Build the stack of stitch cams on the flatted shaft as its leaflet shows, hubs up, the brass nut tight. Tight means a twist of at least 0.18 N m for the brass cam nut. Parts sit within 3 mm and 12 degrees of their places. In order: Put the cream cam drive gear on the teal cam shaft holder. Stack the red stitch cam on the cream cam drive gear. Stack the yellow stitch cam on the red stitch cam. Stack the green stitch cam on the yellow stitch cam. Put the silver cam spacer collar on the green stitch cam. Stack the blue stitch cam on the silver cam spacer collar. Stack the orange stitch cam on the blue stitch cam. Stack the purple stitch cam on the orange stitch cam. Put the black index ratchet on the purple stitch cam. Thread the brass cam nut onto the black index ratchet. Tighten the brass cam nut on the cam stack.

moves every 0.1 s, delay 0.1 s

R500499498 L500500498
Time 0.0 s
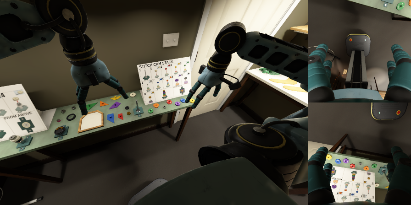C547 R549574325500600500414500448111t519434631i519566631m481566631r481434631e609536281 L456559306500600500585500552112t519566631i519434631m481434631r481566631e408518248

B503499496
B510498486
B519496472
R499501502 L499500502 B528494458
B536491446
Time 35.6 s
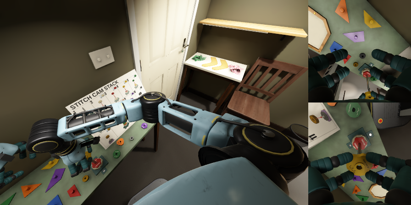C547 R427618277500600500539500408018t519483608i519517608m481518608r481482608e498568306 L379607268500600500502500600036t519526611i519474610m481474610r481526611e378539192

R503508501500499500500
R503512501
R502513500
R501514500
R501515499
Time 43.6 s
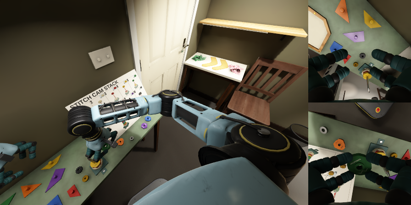C547 R443616287500600500450500413019t519482607i519517607m481517608r481482608e513573316 L379607268500600500502500600036t519526611i519474610m481474610r481526611e378539192

R477498484500543500500e476500483
R477501483500542501500e476503481
R478503483500540501500
R479504484500536501500
R480504485500527501500
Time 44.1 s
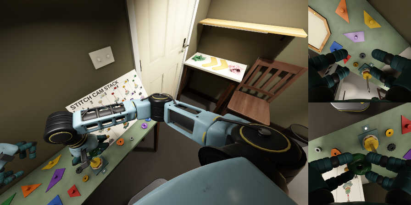C547 R433617281501600500410501456019t519482607i519517607m481517608r481482608e503573309 L379607268500600500502500600036t519526611i519474610m481474610r481526611e378539192

R481504486500517501500
R487503490500509501500
hold
hold
hold
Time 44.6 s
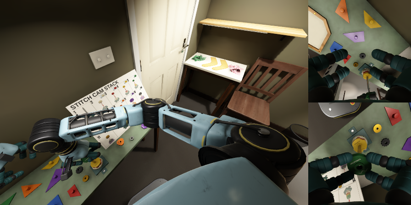C547 R428618277500600500404500470019t519482607i519517607m481517608r481482608e499574304 L379607268500600500502500600036t519526611i519474610m481474610r481526611e378539192

hold
hold
R501504499500498500500
R501508499500497500500
R502512499
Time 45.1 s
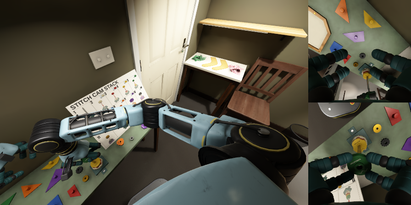C547 R427619277500600500405500469019t519482607i519517607m481517608r481482608e499574304 L379607268500600500502500600036t519526611i519474610m481474610r481526611e378539192

R502513499
R502514500
R501515500
R501520500500499500500
R501524500
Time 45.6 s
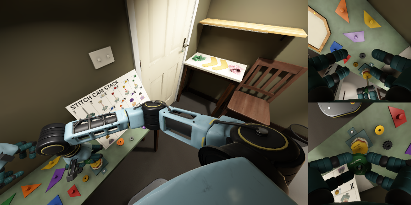C547 R427625277500600500405500468019t519482607i519517607m481517608r481482608e499577303 L379607268500600500502500600036t519526611i519474610m481474610r481526611e378539192

R502528499500498501500
R502529500
R501525500
R501520499500499500500
R501511499
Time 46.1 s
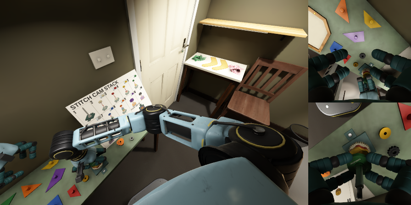C547 R428636277500600500406500466019t519482607i519517607m481517608r481482608e500581302 L379607268500600500502500600036t519526611i519474610m481474610r481526611e378539192

hold
R502501500
hold
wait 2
Rt500504498i500493496m500492495r500508496
Rt500499500i500499500m500499500r500499500
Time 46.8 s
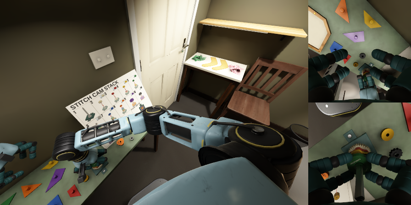C547 R428638277500600500406500465019t519482607i519517608m481517608r481482608e501581301 L379607268500600500502500600036t519526611i519474610m481474610r481526611e378539192

Rt500498500i500502500m500502500r500498500
Rt500496500i500504500m500504500r500496500
Rt500493502i500508502m500508502r500493502
Rt500492504i500509503m500509503r500492503
Rt500495503i500506503m500507503r500495503
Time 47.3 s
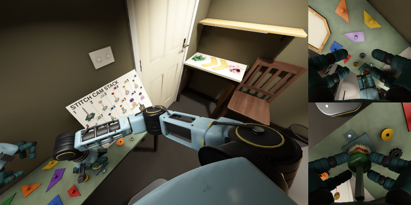C547 R428638277500600500406500465030t519476609i519523609m481522609r481477609e501581301 L379607268500600500502500600036t519526611i519474610m481474610r481526611e378539192

Rm500503502
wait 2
R501493499
R501481499
R502465500500499500500
R503448502500498500500e496479510
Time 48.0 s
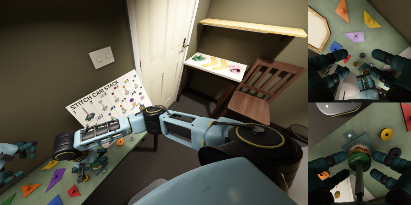C547 R428635277500600500406500465037t519473611i519527611m481527611r481473611e500580302 L379607268500600500502500600036t519526611i519474610m481474610r481526611e378539192

R512446511500496500500e504478518
R525456526500495500500
R537472540500494500500
R546485550500494500500
R549493554500494499500
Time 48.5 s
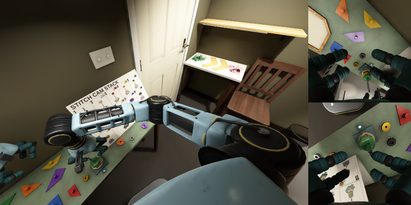C547 R435617286499600500408499460037t519473611i519527611m481527611r481473611e509574314 L379607268500600500502500600036t519526611i519474610m481474610r481526611e378539192

R550497555500494499500
R550501554500494499500
R550505553500494499500
R544518547500494499500
R534537535500494499500
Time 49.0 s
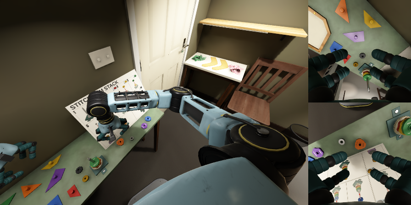C547 R455617308499600500412499452037t519473611i519527611m481527611r481473611e532575323 L379607268500600500502500600036t519526611i519474610m481474610r481526611e378539192

R521554522501494499500
R511564510501494499500
R505562504501495499500e504517492
R503551500
R502535499
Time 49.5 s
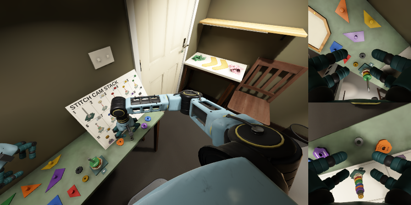C547 R462639315500600500417500445037t519473611i519527611m481527611r481473611e538582321 L379607268500600500502500600036t519526611i519474610m481474610r481526611e378539192

R502519499
hold
hold
hold
hold
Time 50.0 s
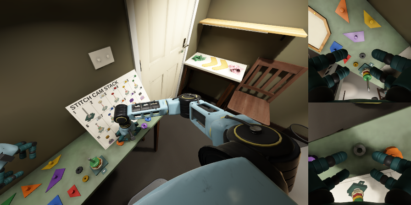C547 R462646315500600500417500444037t519473611i519527611m481527611r481473611e538583320 L379607268500600500502500600036t519526611i519474610m481474610r481526611e378539192

R501507500t500503498i500497498m500497498r500503498
R501515500
R501518499t500503498i500497498
R501515499t500504500i500496499m500497499r500503499
R501508499t500505500i500495499m500496499r500504499
R501504500t500505500i500495500m500494500r500505500
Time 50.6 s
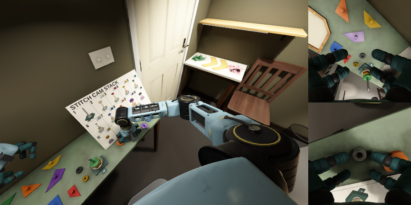C547 R462652315500600500417500444029t519478609i519523609m481524610r481477609e537585319 L379607268500600500502500600036t519526611i519474610m481474610r481526611e378539192

Rt500505500i500495500m500495500r500505500
Rt500505500i500495500m500495500r500505500
Rt500505500i500495500m500495500r500505500
Rt500500499i500499500m500495500r500505500
Rt500499500m500495500r500505500
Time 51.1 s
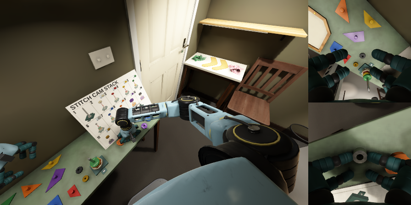C547 R462652315500600500417500444017t519484610i519518610m481516609r481484609e537585319 L379607268500600500502500600036t519526611i519474610m481474610r481526611e378539192

Ri500500499m500495500r500505500
Rt500502499i500498499m500499499r500501499
Rt500504498i500496498m500498498r500502498
Rt500505497i500493496m500497496r500503496
Ri500492496m500496497r500504497
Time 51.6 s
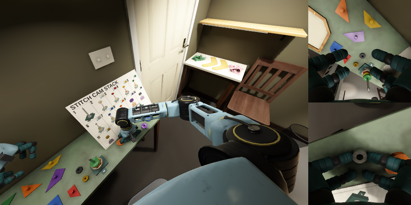C547 R462652315500600500417500444017t519484609i519518609m481512608r481488608e537585319 L379607268500600500502500600036t519526611i519474610m481474610r481526611e378539192

Rt500505498m500496498r500504498
hold
hold
hold
R501492499
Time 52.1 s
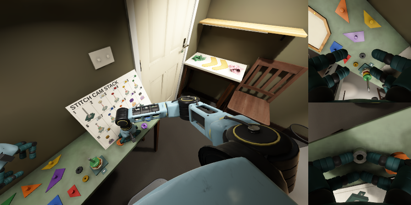C547 R462652315500600500417500444016t519485609i519517609m481508606r481492605e537585319 L379607268500600500502500600036t519526611i519474610m481474610r481526611e378539192

R501484499
R501475500
R501472500
R501470500
R500470498
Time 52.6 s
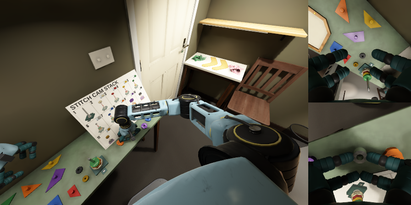C547 R462645315500600500417500444016t519485609i519517609m481508606r481492605e538583321 L379607268500600500502500600036t519526611i519474610m481474610r481526611e378539192

R498469496
R495469494
R491470490
R486470486
R479471479
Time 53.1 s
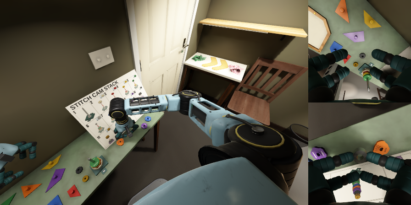C547 R459632313500600500417500444016t519485609i519517609m481508606r481492605e535579322 L379607268500600500502500600036t519526611i519474610m481474610r481526611e378539192

R472470472
R463470464e455489491
R457471458e448486486
R453476454
R452481452
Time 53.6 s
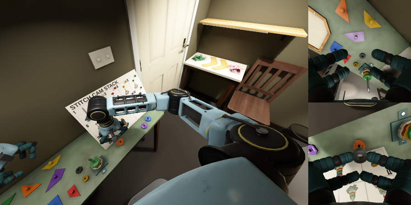C547 R445620300500600500417501445016t519485609i519517609m481508606r481492605e516574318 L379607268500600500502500600036t519526611i519474610m481474610r481526611e378539192

R454489454
R459496459
R467501467
R476503476
R487502486
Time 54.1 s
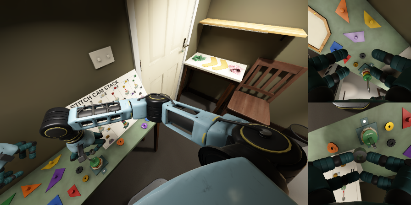C547 R428617284501600500417501445016t519485609i519517609m481508606r481492605e499571306 L379607268500600500502500600036t519526611i519474610m481474610r481526611e378539192

R495501493
hold
hold
hold
R501499500
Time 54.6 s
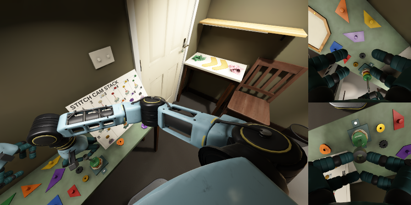C547 R425617281500600500417500444016t519485609i519517609m481508606r481492605e498571304 L379607268500600500502500600036t519526611i519474610m481474610r481526611e378539192

R501501500
R501505500
R502510500
R502512500
R502513501
R502513500
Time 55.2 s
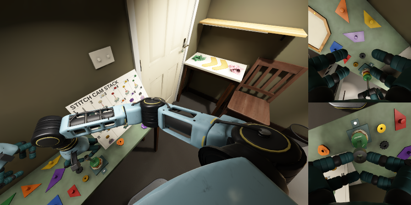C547 R425621281500600500417500444016t519485609i519517609m481508606r481492605e498573304 L379607268500600500502500600036t519526611i519474610m481474610r481526611e378539192

R501516500
R501519500
R501523500
R501526500
R502525500
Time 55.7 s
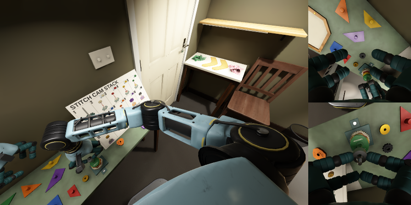C547 R425630281500600500417500444016t519485609i519517609m481508606r481492605e498576303 L379607268500600500502500600036t519526611i519474610m481474610r481526611e378539192

R501521499
R502514499
R501508500500500501500
hold
hold
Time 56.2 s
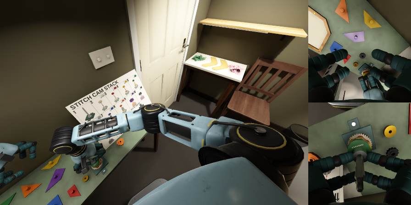C547 R425636281500600500417500444016t519485609i519517609m481508606r481492605e499579302 L379607268500600500502500600036t519526611i519474610m481474610r481526611e378539192

R502499499
hold
hold
hold
Rt500503498i500495497
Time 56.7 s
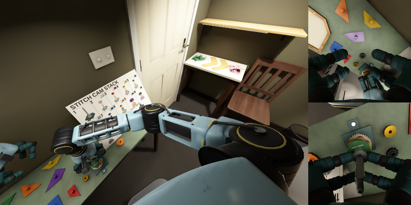C547 R425636281500600500417500444016t519485609i519517609m481508606r481492605e499579302 L379607268500600500502500600036t519526611i519474610m481474610r481526611e378539192

R501499500t500501499i500498499
Rt500499500i500501500m500501500r500499500
Rt500497500i500503500m500503500r500497500
Rt500495500i500505500m500506500r500494500
Rt500487503i500514505m500517505r500483505
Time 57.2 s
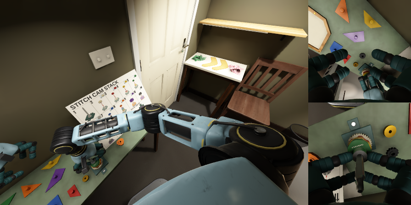C547 R425636281500600500417500444022t519481609i519520609m481510606r481490605e499579302 L379607268500600500502500600036t519526611i519474610m481474610r481526611e378539192

Rt500490503i500510504m500517506r500483506
Ri500506502
Rt500499501
Ri500499499m500504501r500496501
R502497500r500498501
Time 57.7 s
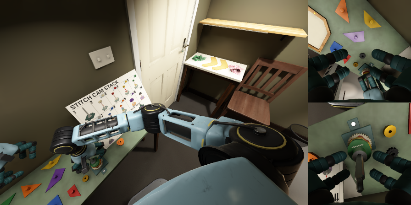C547 R425636281500600500417500444039t519472612i519528612m481526611r481474611e499579302 L379607268500600500502500600036t519526611i519474610m481474610r481526611e378539192

R502485500
R503470500
R509453504500499500500
R518445510500497500500e509479521
R536456521500494499500
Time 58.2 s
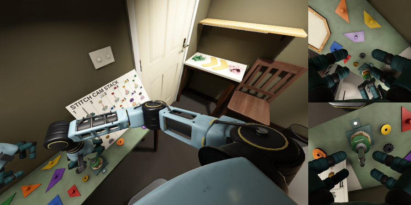C547 R427623282499600500417499444039t519472612i519528612m481527612r481472612e501575306 L379607268500600500502500600036t519526611i519474610m481474610r481526611e378539192

R553473531500491499500
R565489538500489499500
R570496542500488499500
R569499545500487499500
R565499549500487498500
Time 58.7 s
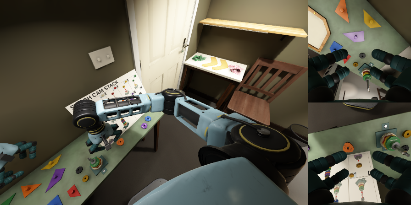C547 R451616297498600500427499432039t519472612i519528612m481527612r481472612e523574321 L379607268500600500502500600036t519526611i519474610m481474610r481526611e378539192

R560499555500486498500
R555499560500487498500
R550499565500487499500
R546500568500487499500
R544502569500487499500
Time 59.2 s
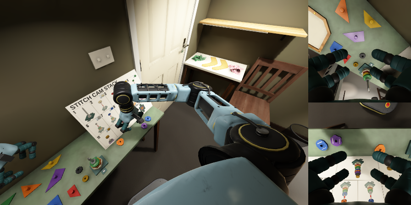C547 R472616322499600500441499419039t519472612i519528612m481527612r481472612e549571326 L379607268500600500502500600036t519526611i519474610m481474610r481526611e378539192

R542507568500487499500
R537523560501487499500
R530542550501487500500e519503496
R521559533501487500500
R512568518501489500500
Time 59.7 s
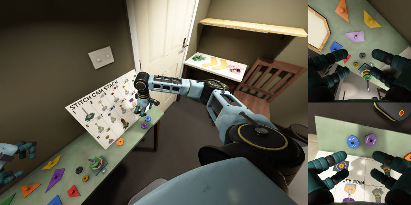C547 R486627345500600499457499410039t519472612i519528612m481527612r481472612e560570325 L379606268500600500502500600036t519526611i519474610m481474610r481526611e377539192

R506563506501492500500
R502551500502495500500
R501532499
hold
hold
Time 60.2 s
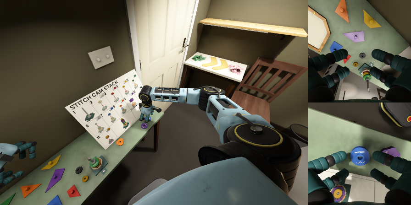C547 R488646347500600500464500407039t519472612i519528612m481527612r481472612e559576323 L379606268500600500502500600036t519526611i519474610m481474610r481526611e378539192

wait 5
R500500499
hold
hold
R500499499
hold
hold
R501507499t500502497i500497497m500497497r500503497
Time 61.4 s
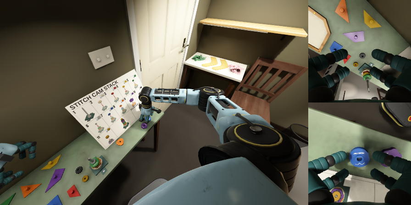C547 R487646347500600500464500407039t519472612i519528612m481527612r481472612e559576323 L379606268500600500502500600036t519526611i519474610m481474610r481526611e378539192

R501514499
R501518499t500502498m500497498
R501515499t500504499i500496499m500496499r500504499
R501509499t500504500i500496500m500495500r500505500
R501504499t500504499i500495500m500495500r500505500
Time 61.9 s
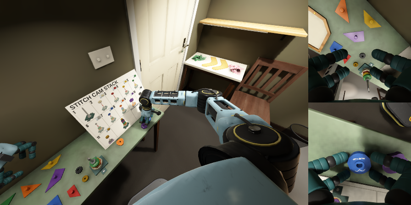C547 R487652347500600500464500407030t519477609i519523609m481523609r481477609e558579322 L379606268500600500502500600036t519526611i519474610m481474610r481526611e378539192

Rt500505500i500495500m500495500r500505500
Rt500505500i500495500m500495500r500505500
Rt500501500i500499500m500499500r500501500
Rt500503497i500494496m500494496r500506496
Rt500507494i500488491m500488491r500512491
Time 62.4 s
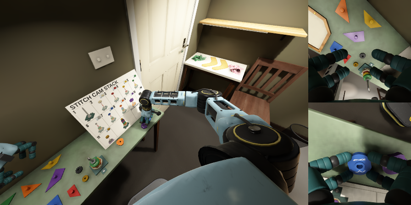C547 R487652347500600500464500407023t519480609i519520609m481519609r481481609e557579322 L379606268500600500502500600036t519526611i519474610m481474610r481526611e377539192

Rt500510492i500484488m500483488r500516488
Rt500509494i500485490m500485490r500515490
Ri500486491m500486491r500514491
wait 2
R501492499
R501483499
R501473500
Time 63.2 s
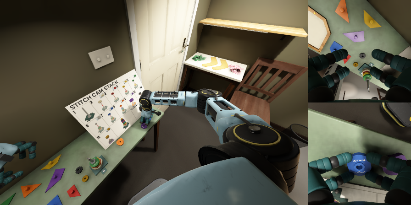C547 R487651347500600500464500407020t519482607i519518607m481517608r481483608e558578322 L379606268500600500502500600036t519526611i519474610m481474610r481526611e378539192

R501469500500501500500
R500467498499502500500
R498467497499503500500
R496467493499503500500
R492467489500504500500e496488505
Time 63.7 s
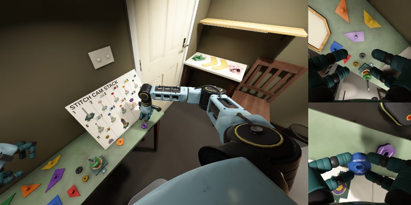C547 R487639346500600500462500408020t519482607i519518607m481517608r481483608e560574323 L379606268500600500502500600036t519526611i519474610m481474610r481526611e377539192

R484469479500505500500
R475472469500506500500
R464476457500507500500
R456480448500508500500
R452483442499509500500
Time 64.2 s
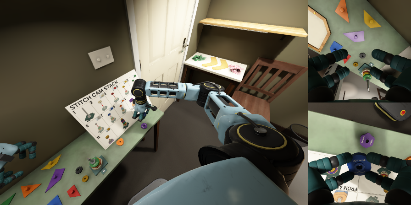C547 R477627335500600501454500411020t519482607i519518607m481517608r481483608e552572325 L379607268500600500502500600036t519526611i519474610m481474610r481526611e377539192

R451484440499509500500
R451484439499510500500
R451484440500510500500
R451484440500510500500
R451485440500509501500
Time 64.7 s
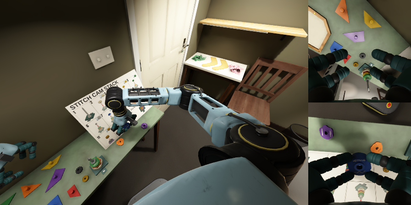C547 R457621311501600500442501418020t519482607i519518607m481517608r481483608e529575322 L379607268500600500502500600036t519526611i519474610m481474610r481526611e378539192

R450487439499509501500e440496476
R451490440499509501500
R454495443499508501500
R459500448500507501500
R467503458
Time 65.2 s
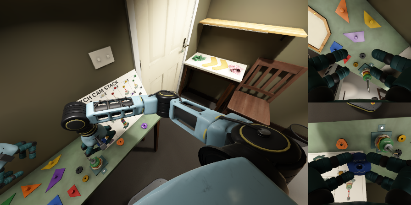C547 R436617287501600500432501426020t519482607i519518607m481517608r481483608e505573311 L379607268500600500502500600036t519526611i519474610m481474610r481526611e378539192

R476503469
R486502482
hold
hold
hold
